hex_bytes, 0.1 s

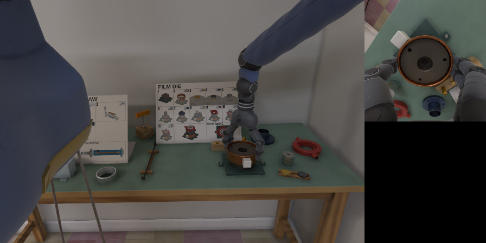R 227 515 865, 0 100 0, -66 1 75, 118, tips 0 -72 177, 15 69 179, -15 68 179. Base. Camera 1410, -2 41 91, 100 4 0

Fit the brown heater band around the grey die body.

80180581A800800800519800800800800800800800800800800800800
